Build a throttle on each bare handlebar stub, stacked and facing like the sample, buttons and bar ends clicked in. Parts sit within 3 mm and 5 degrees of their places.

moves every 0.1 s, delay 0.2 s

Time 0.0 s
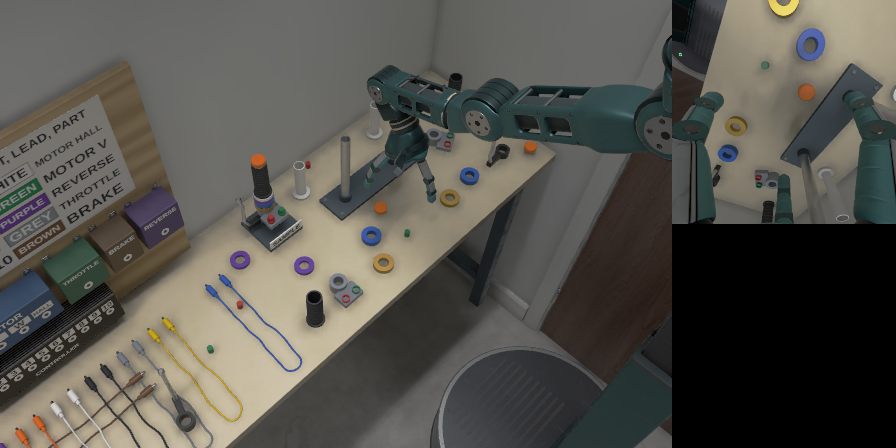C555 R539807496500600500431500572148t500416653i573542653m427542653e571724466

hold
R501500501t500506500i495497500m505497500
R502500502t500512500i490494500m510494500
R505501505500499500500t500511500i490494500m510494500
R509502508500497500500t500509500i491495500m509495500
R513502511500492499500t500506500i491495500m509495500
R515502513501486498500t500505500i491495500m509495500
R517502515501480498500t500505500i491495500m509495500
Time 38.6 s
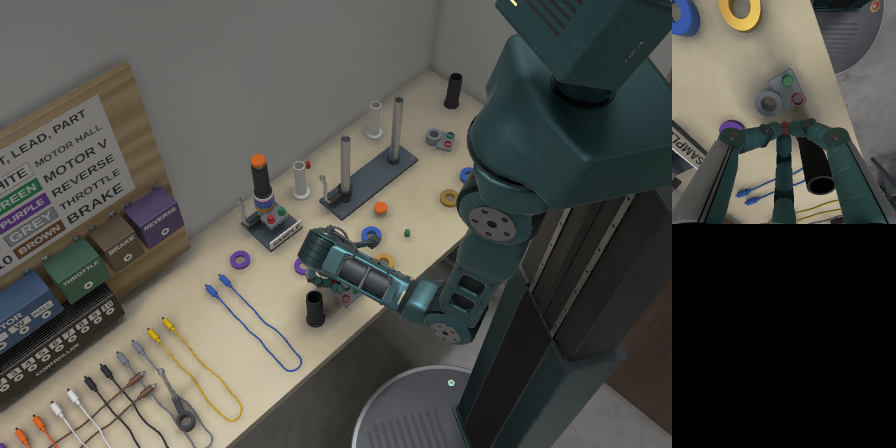C555 R499820434499600500473500404005t500488652i513507652m494503650e553762385

R506501498500500499500t501521487i475482480m517491488
R502500499t501521487i475482480m517491488
Rt501521488i474481480m517491489
Rt501521487i474481479m517492488
Rt501521487i474481479m517492488
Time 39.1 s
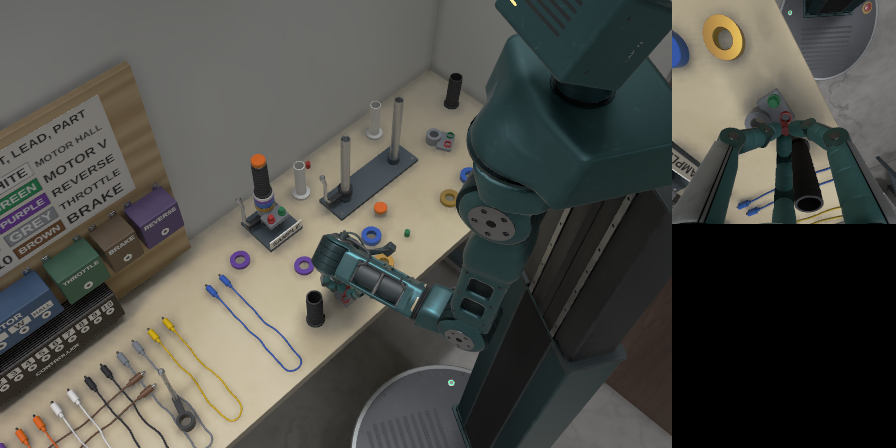C555 R505821432500600500469500405005t500489652i513507652m494503650e557762382

Rt501521488i475481480m517492489
Rt501521487i475481479m516492489
Rt501521487i475480479m516492489
Rt501521487i475480479m516493489
Rt502521487i475480479m516493490
R499501500t502521487i474480479m515493490
R498504500t502521487i474480478m515493490
R498508500t502521487i474480478m515493490
R498512499t502521487i474480478m515493491
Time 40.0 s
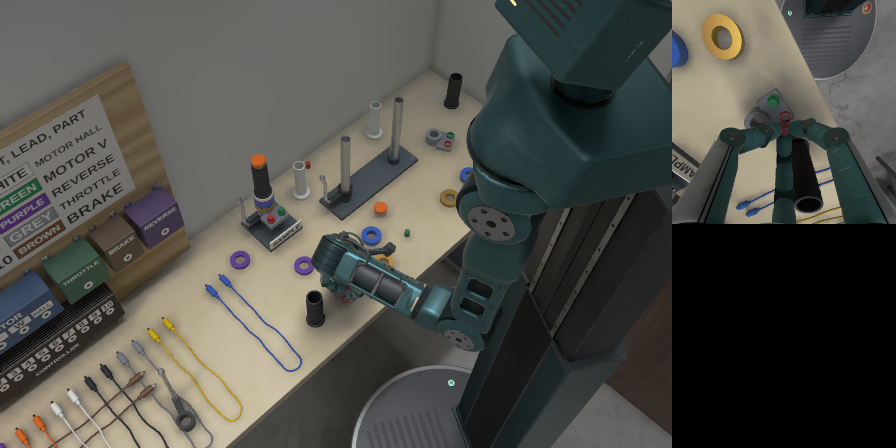C555 R505822431500600500469500405005t500489652i513507652m494503650e557762383

R499512499t502521487i474480478m514494491
R500510500t502521487i474479478m514494491
R500509500t502521487i475479478m514494491
R500508500t502521487i475479478m514494492
R500508500t502521487i475479478m513494492
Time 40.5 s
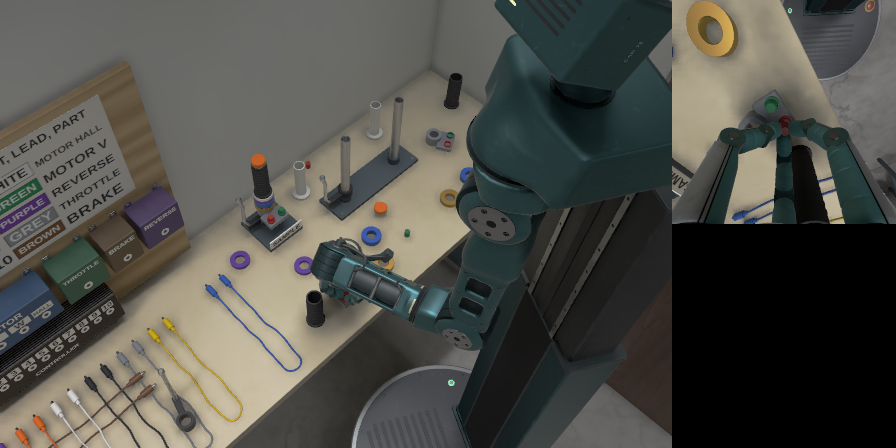C555 R505827431500600500469500405005t500489652i513507652m494503650e556762383

R500508500t502521487i474479478m513494492
R500508500t502521487i474479478m514494492
R500509500t502522486i473478476m515494491
Ri471483478m523487480
Ri470483478m524486480
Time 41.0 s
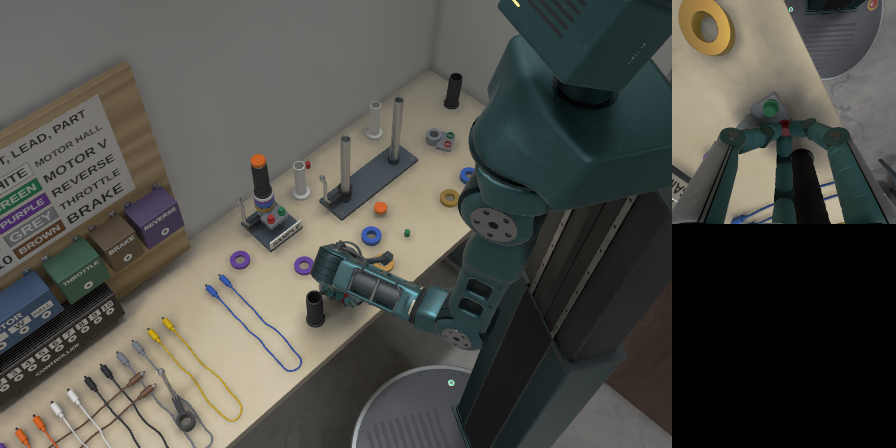C555 R504829431500600500469500405005t500489651i513507652m494503650e556762383

R500507500t500523486
R501505500
R501501500
R501498500
R500497500
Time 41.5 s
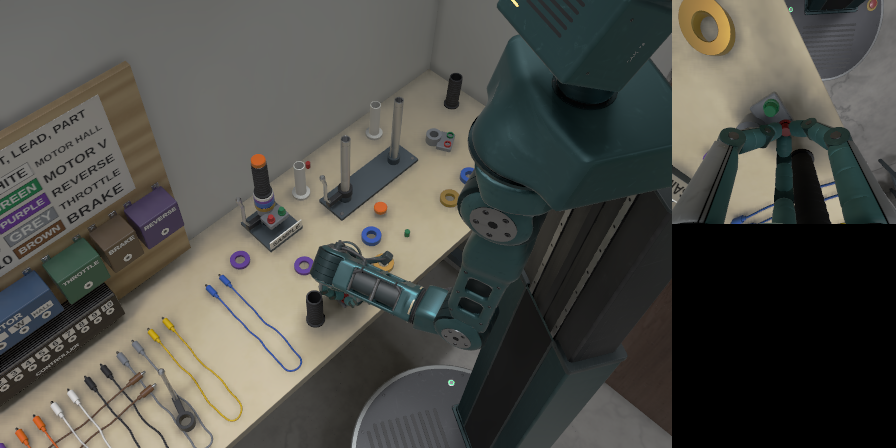C555 R504829431500600500469500405005t500489651i513508652m495503649e556762383

R500496500
hold
hold
hold
hold
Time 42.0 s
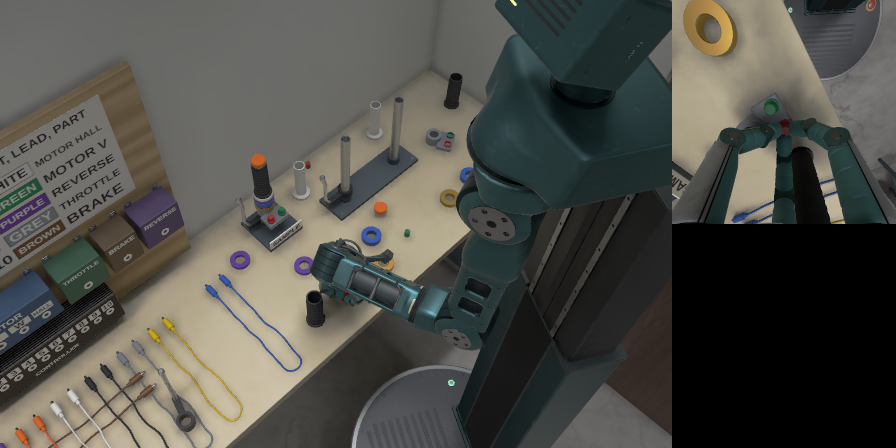C555 R504828431500600500469500405005t500489651i513508652m495503649e556762383

hold
R500501500
R500503499
R500503500t500518489i476486484m518489486
R500503500t500506497i491495496m507496496
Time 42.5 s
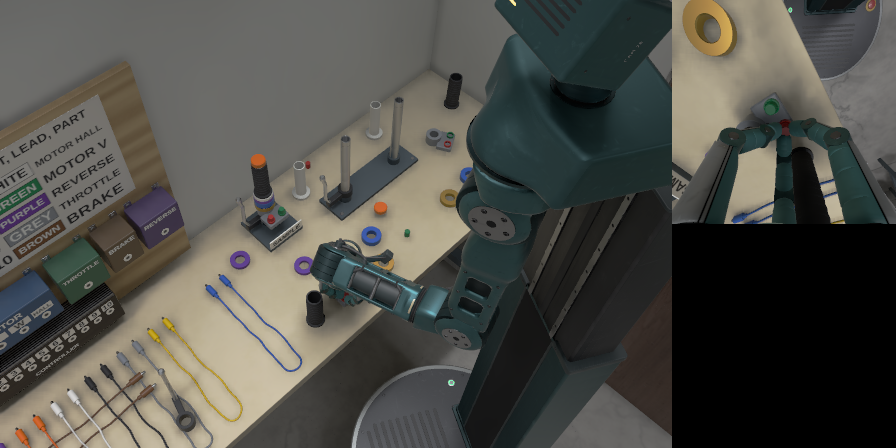C555 R504828431500600500469500405005t500489651i513508652m495503649e556762383

Rt500499500i501500500m499500500
Rt500499500
Rt500499500i501501500m499501500
Rt500498500i501501500m499501500
Rt500497499i502501499m498501499
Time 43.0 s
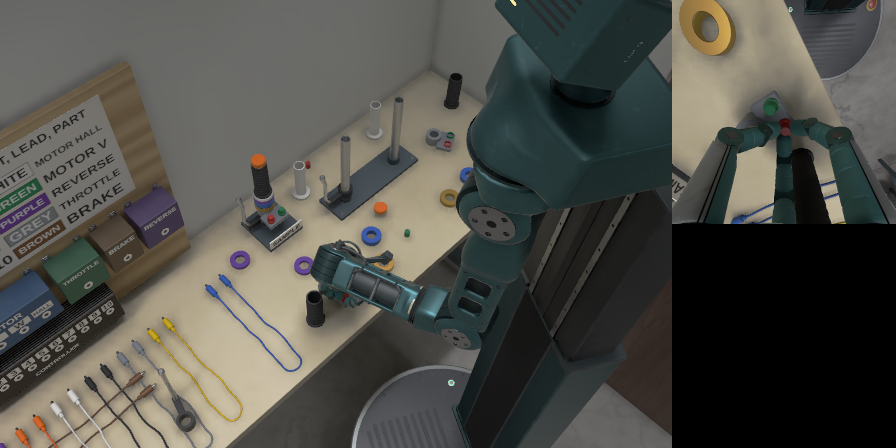C555 R504829431500600500469500405009t500487652i515509652m493504650e556762383

Ri502501499m498501499
Rt500499500i501501500
Rt500498501i500500501m495503502
R500499500m494503503
R500496500t500498501
R500493500t500496500i502501500m494503501
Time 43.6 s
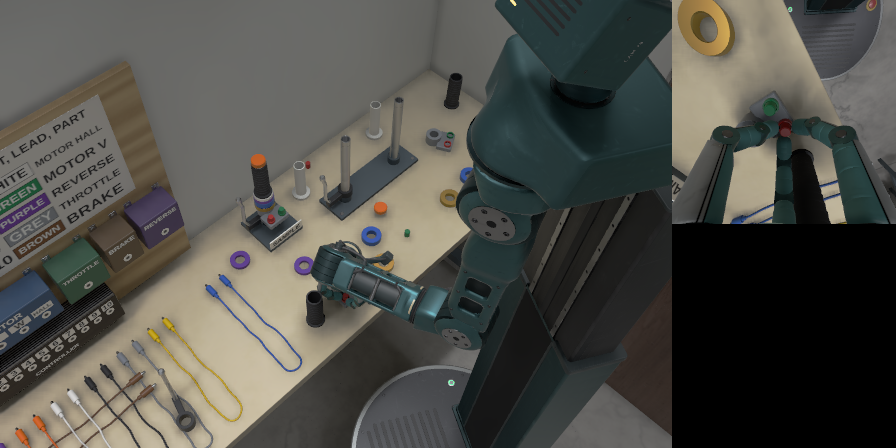C555 R505829431500600500469500405015t500483652i517510652m490506649e556762383

R501491501t500491500i507504500m491505501
R502491501500499500500t500486500i511507500m487508501
R504493502t500483500i515508500m484509500
R507495504500499501500t500482500i516509500m483510500
R507496505500499500500t500485500i514508500m485508500
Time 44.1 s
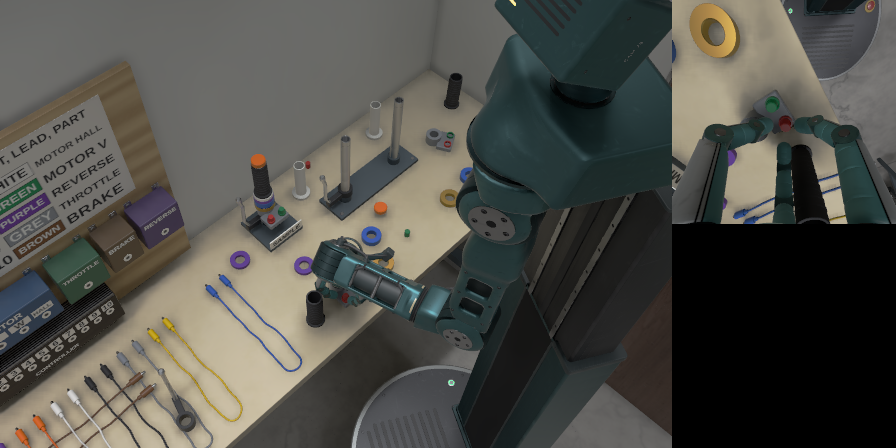C555 R505826432500600500469500405034t500474652i522513652m479512652e557762383

R507498504
R504499503
R502500501
hold
hold
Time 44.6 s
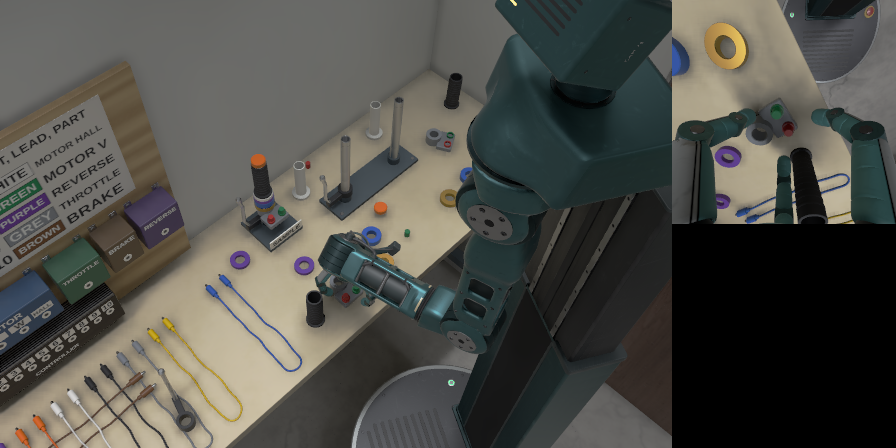C555 R508824433500600500470500404075t500454652i539523652m460523653e559762382

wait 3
R501501501500499500500
R502504501
R502510500
R501515500500499501500
R501517500
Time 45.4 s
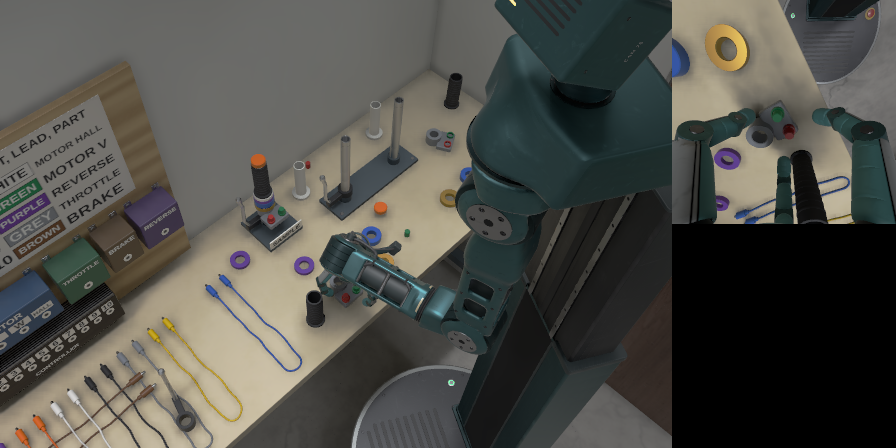C555 R509825434500600500471500404076t500454652i540523652m460523653e559762381

R501517500t500503500i498499500m502499500
R500512501t500508500i493496500m507496500
R499506501t500502500i499499500m501499500
R500502500t500504499i494496499m506496499
Rt500502500i498499500m502499500
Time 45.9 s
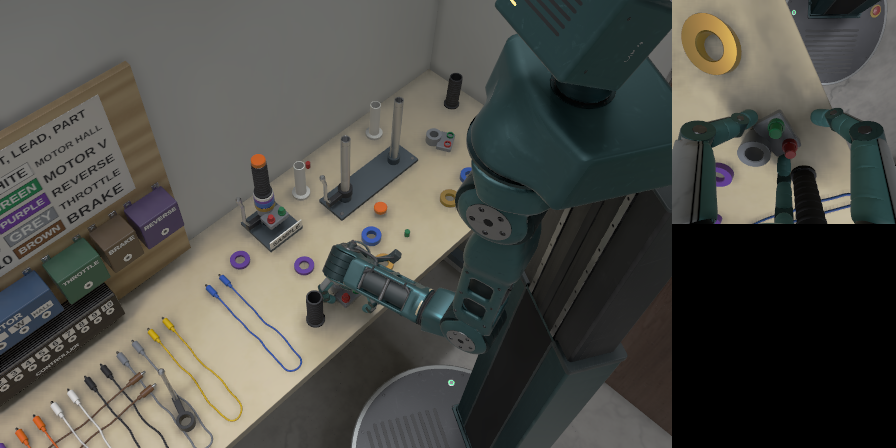C555 R509833434499600500472500404068t500458652i537521652m463521653e559762382

Rt500505500i496498500m504498500
R500500500t500499500i496498500m499500500
Rt500501500i499500500m501499500
Rt500504499i496498499m506497499
Rt500508499i493496498m510494498
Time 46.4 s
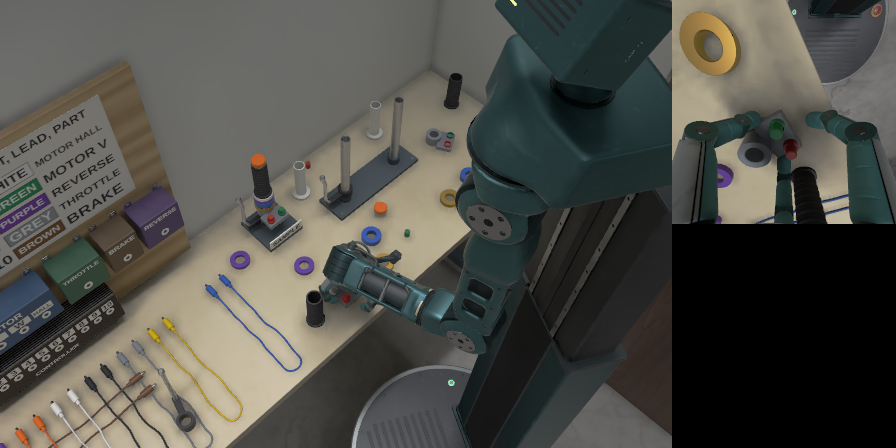C555 R509833434499600500472500404063t500459652i532519652m464521653e559762382

Rt500508498i492495497m511494497
Rt500509498i493496498m511494497
hold
hold
R500498500
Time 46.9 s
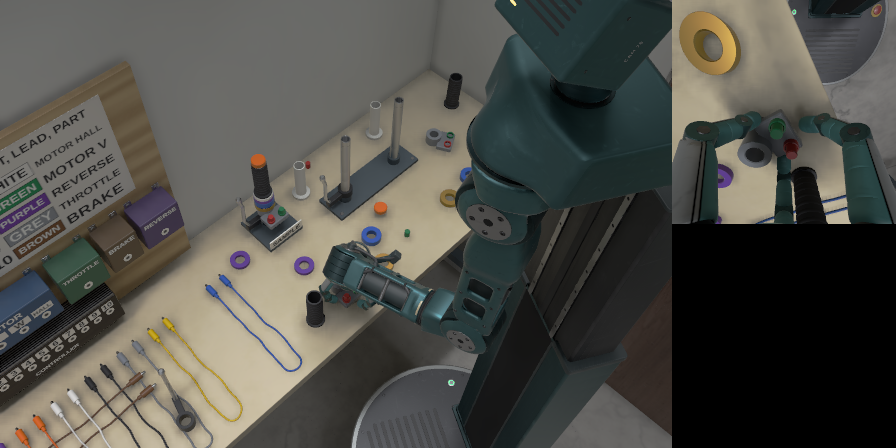C555 R509833434499600500472500404054t500461652i524514650m466520652e559762382

R500496500
R500492500
R500487500
R500484504
R499483509
